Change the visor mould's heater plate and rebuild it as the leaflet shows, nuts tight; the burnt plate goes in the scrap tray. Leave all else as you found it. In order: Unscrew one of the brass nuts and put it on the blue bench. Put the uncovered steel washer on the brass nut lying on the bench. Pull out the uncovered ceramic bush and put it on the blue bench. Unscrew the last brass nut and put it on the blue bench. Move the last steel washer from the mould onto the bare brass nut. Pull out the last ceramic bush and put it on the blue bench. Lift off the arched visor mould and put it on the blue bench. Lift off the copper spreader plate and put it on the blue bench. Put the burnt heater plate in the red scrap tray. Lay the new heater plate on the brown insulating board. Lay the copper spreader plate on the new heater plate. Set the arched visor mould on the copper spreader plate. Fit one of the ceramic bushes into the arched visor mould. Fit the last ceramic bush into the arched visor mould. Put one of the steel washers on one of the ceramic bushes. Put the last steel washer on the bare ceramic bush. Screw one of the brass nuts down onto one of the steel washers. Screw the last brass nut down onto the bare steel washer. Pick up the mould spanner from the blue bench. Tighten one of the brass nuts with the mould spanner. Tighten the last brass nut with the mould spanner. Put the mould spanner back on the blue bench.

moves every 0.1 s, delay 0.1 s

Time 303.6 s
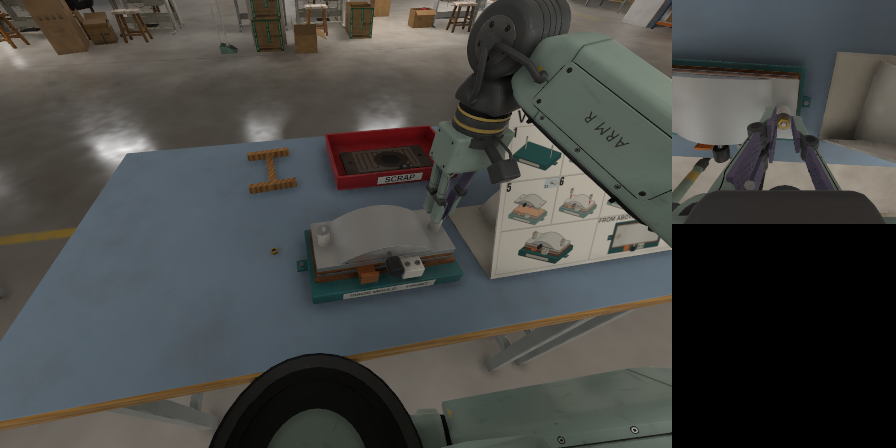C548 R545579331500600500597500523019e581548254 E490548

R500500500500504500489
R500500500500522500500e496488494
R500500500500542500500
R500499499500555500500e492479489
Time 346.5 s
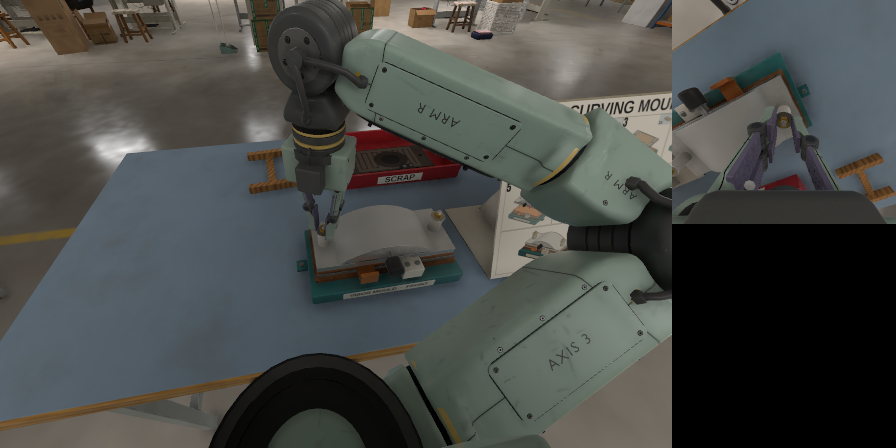C548 R493579322500600499402500518019e571546286 E490548

R500500500500436500500e500496497
R500500500500437500500e500497497
R500500500500436500500e501499498
R500500500501436500500e501503501
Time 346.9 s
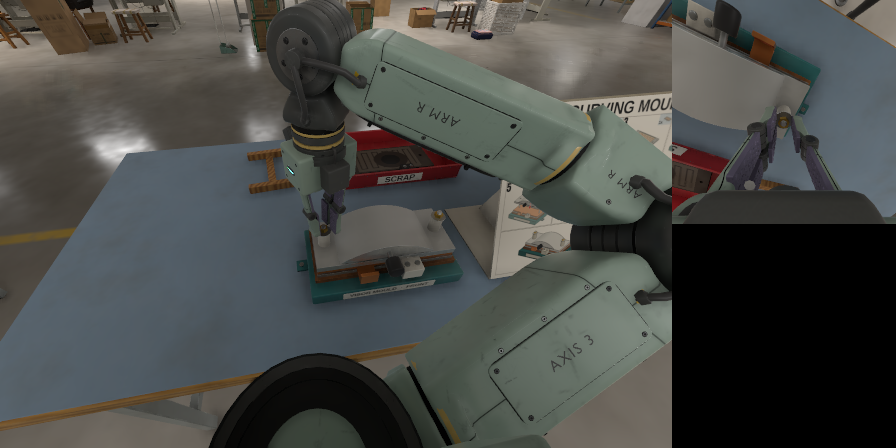C548 R493579322500600500424500435019e571545285 E490548

R501500500500436500500e501503502
R501500499500436500500e501504502
R500500500500437500500e500501501
R500500500500438500500e500499499
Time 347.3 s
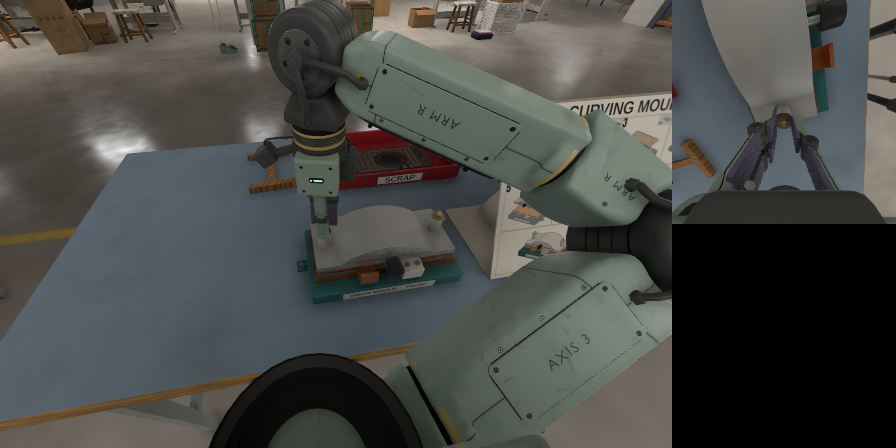C548 R493579322500600500503500400019e571546286 E490548

R500500500500437500500e500498498
R500500500500436500500e500499499
R500500500500436500500e500500500
R500500501500437500500e501500500
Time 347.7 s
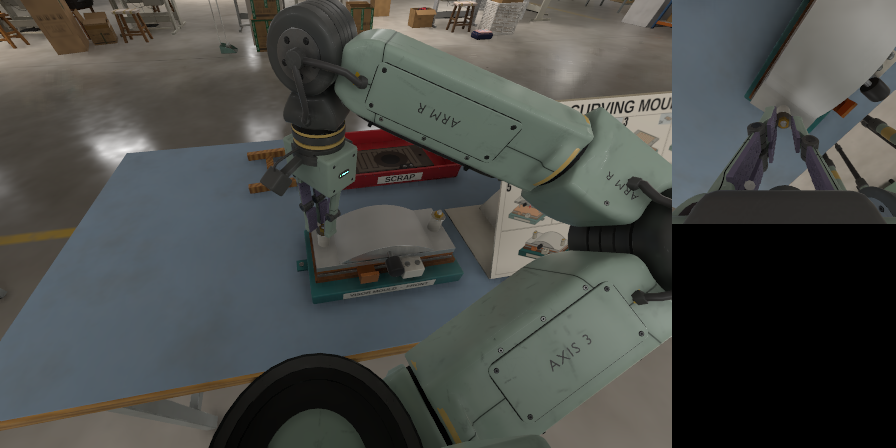C548 R493579322500600500580500440019e571546286 E490548

R500500500500438500500e501499499
R500500500500436500500e501501500
R500500500500436500500e501503501
R500500501500437501500e500507505
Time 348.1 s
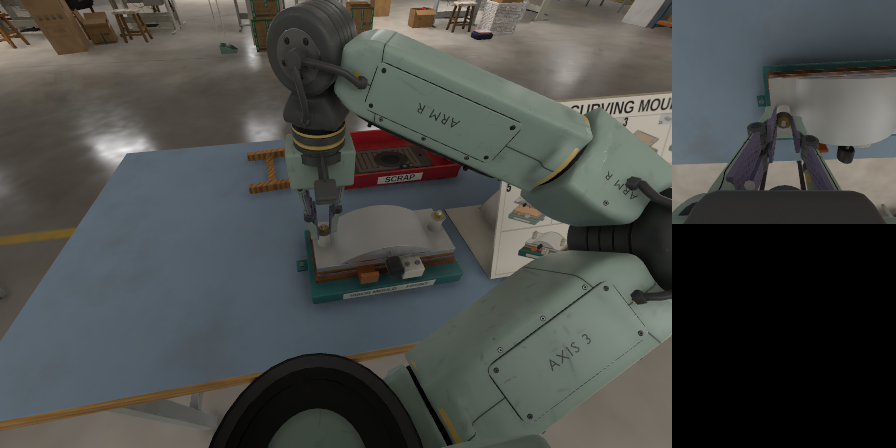C548 R493579322500600500597500524019e571546286 E490548

R500500501500442500500e500516513
R500500500501461500500
R500500500500485500500
R500500500500497500500
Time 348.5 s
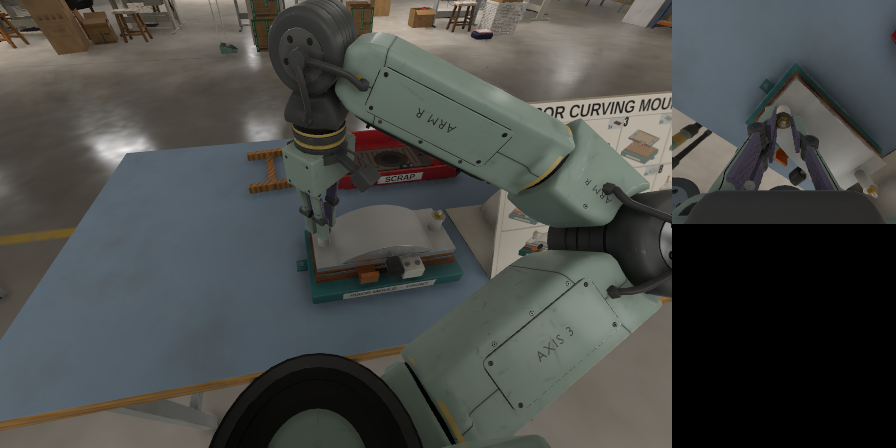C548 R493579322500600500563500578019e571551290 E490548

hold
R500500500500504500489
R500500500500525500500
R500500500500548500500e501469475
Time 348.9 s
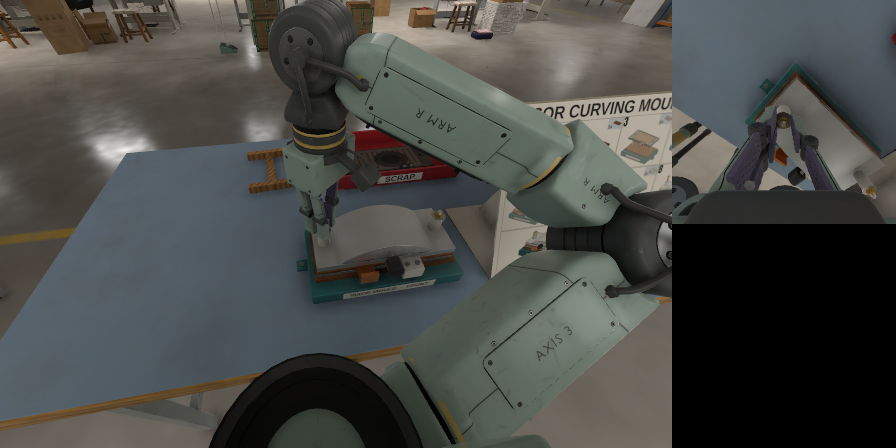C548 R493579322500600500564500577016e571551290 E490548

R500500499500561500500
R500500499500563500500e498472477
R500500499499563500500e498489491
R500500500499563500500e499498499
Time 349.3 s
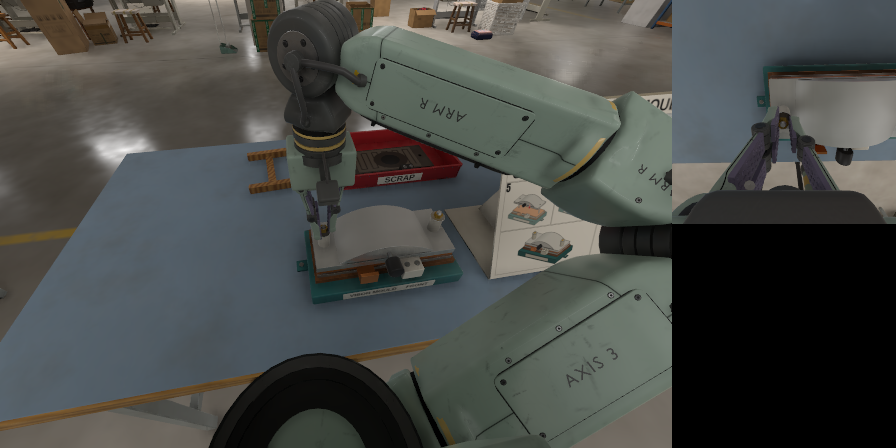C548 R493579322500600500600500503012e571540280 E490548

R499500500500562500500e500501501
R499500500500564500500e500500500
R499500500500563500500e501503502
R499500500500563500500e501503502
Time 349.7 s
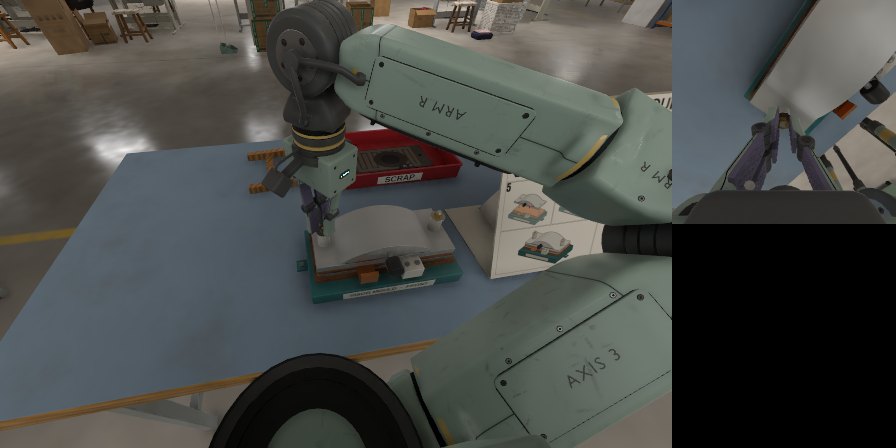C548 R493579322500600500574500432012e570539280 E490548

R499500500500563500500e501501500
R499500501500564500500e500497498
R499500501500564500500e500501501
R499500501500564500500e501502501
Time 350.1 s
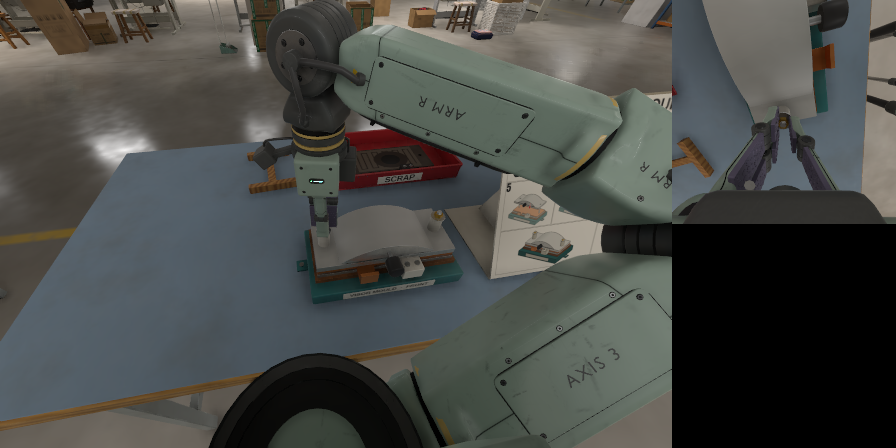C548 R493579322500600499484500401012e570539280 E490548

R500500501500564500500e500500500
R500500501500563500500e500498498
R500500501500563500492e499498499
R500500501500563500500e500500500
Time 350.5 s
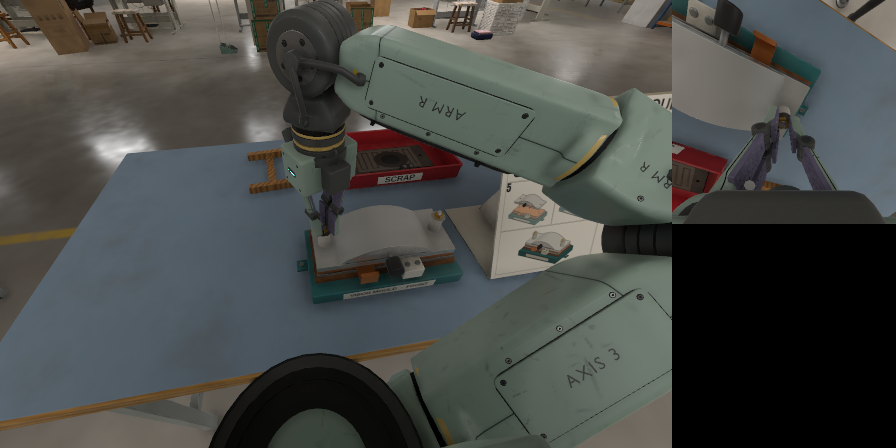C548 R493579322500600500413500451012e570539280 E490548

R500500501500563500500e500502502
R500500501500562499500e500502502
R500500501500563499500e500500501
R501500501500563500500e499499500
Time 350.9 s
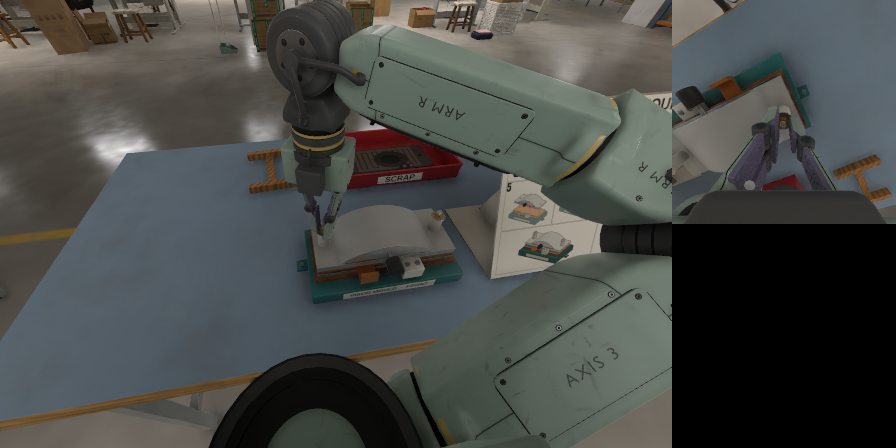C548 R493579322500600500407500536012e570539280 E490548

R501500501500564500500e501502502
R501500500499562500500e500502502
R501500500499562500500e499498498
R501500500499559500500e499494494
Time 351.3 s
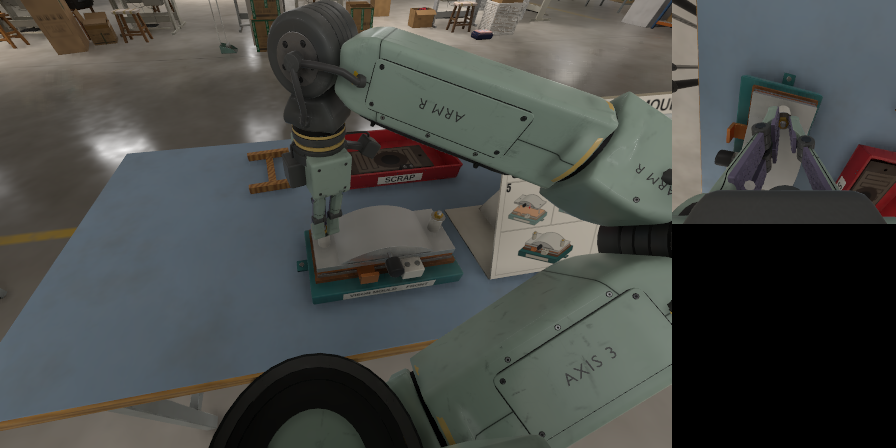C548 R493579322500600500469500595012e571540280 E490548

R500500500500540499500e499494496
R500500500500513499510
R500499500500478500508
R500499500500452500500
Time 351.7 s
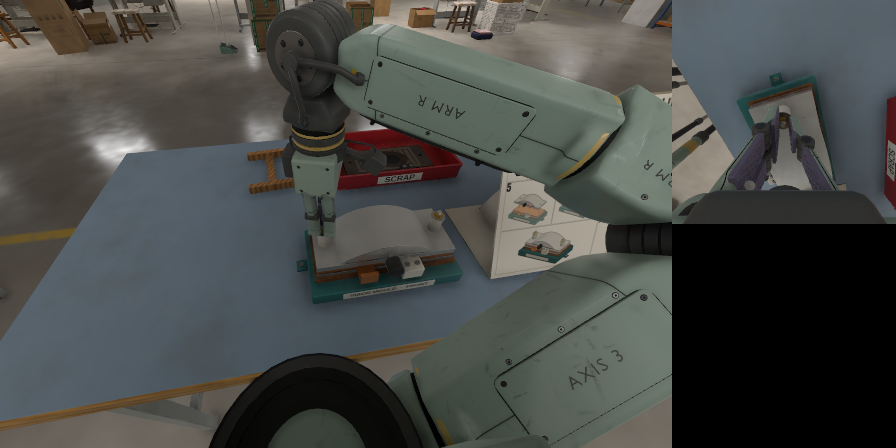C548 R493579322500600500510500599012e570538279 E490548

R500500500500440500500e502523519
R500500500500437500500e500510509
R500500499500437500500e500500500
R499500499500436500500e500498499
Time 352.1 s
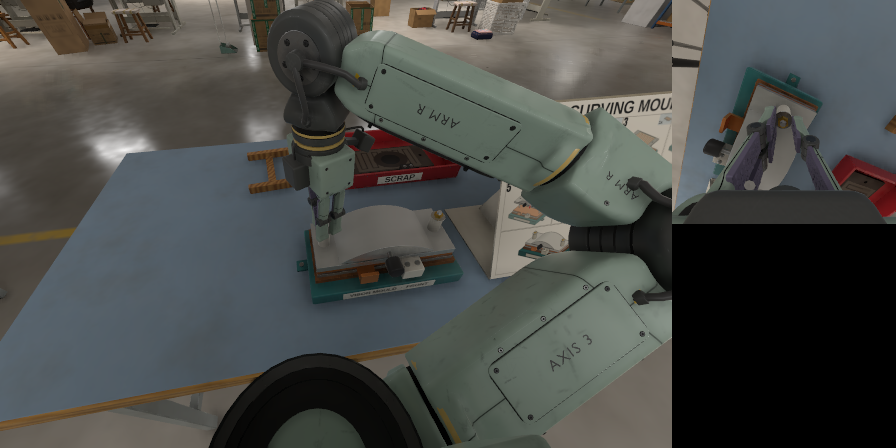C548 R493579322500600500443500582020e571546286 E490548

R500500500500438500500e500499499
R500500500500436500500e500500500
R500500500500436500500e500501501
R500500499501437500500e501503501
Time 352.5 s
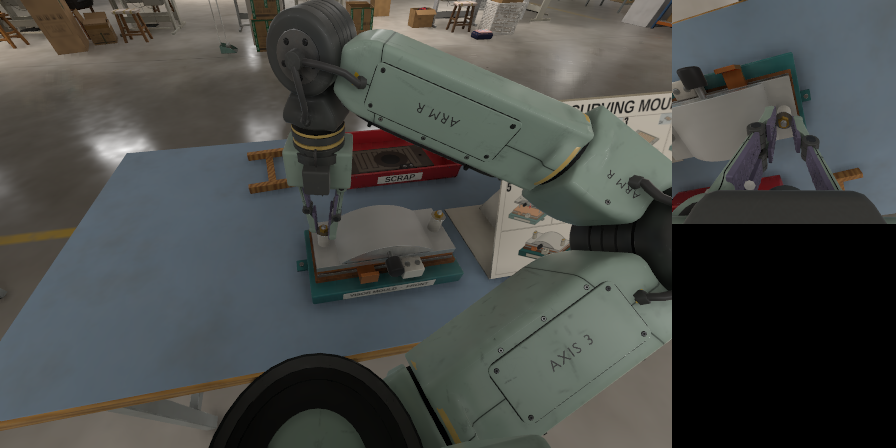C548 R493579322500600500400500506020e571545285 E490548

R500500500501437500500e501504502
R500500500500437500500e501502501
R500500500500437500500e500499499
R500500499500437500500e500497497
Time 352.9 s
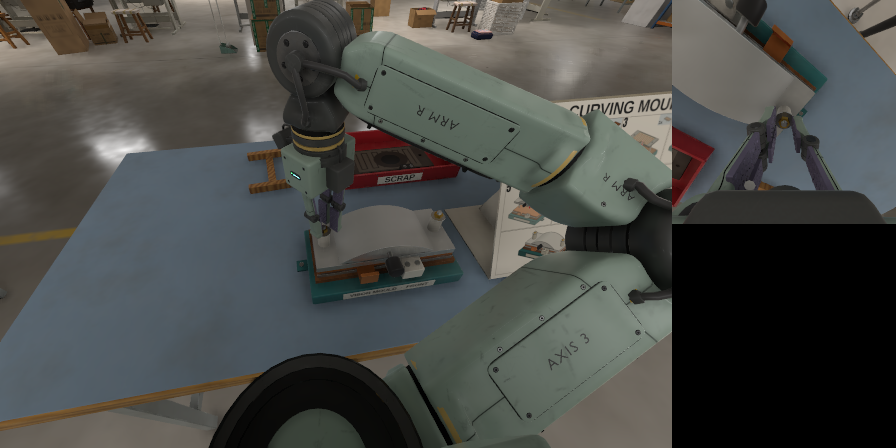C548 R493579322500600500441500419020e571547286 E490548

R500500499500438500500e500498498
R500500500500437500500e500499499
R501500500500437500500e500500500
R501500500500437500500e500501500
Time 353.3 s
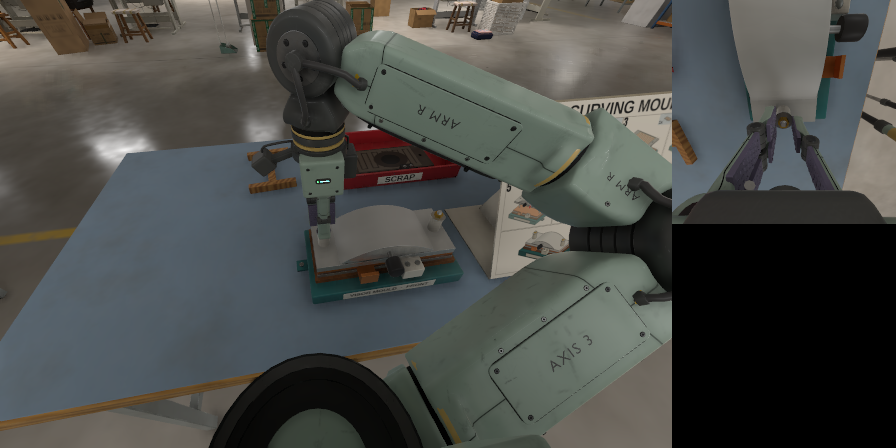C548 R493579322500600500525500403020e571546286 E490548

R500500500500437500500e500501501
R500500501500436500500e500498498
R500500501500436500500e500497498
R500500500500436500500e500500500
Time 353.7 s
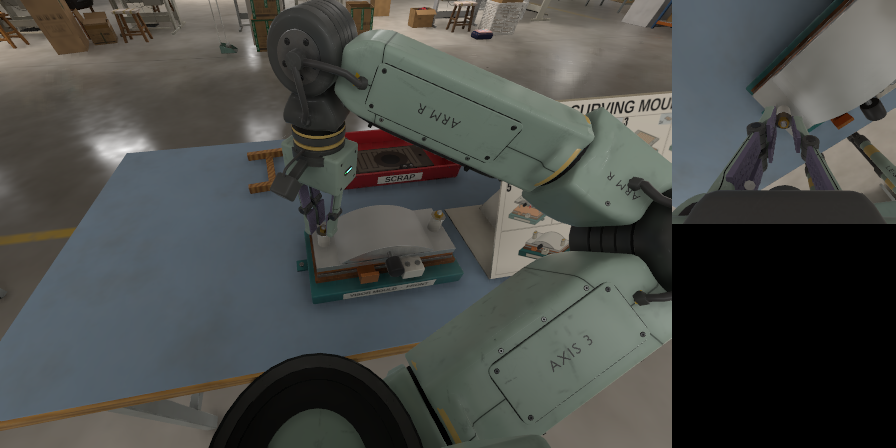C548 R493579322500600500591500459020e571546285 E490548

R500500500500438500500e501503502
R500500501500438500500e501504503
R500500501500437500500e501507506
R500500500500441500500e500511509
